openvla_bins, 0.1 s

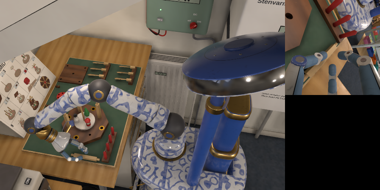R -272 261 1347, 74 53 41, 16 45 -88, 27, tips 0 -22 146, 19 11 147, -19 11 146. Base. Camera 2062, 0 -64 -77

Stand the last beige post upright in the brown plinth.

128 130 131 128 128 128 50 128 128 128 128 128 128 128 128 128 128 128 128
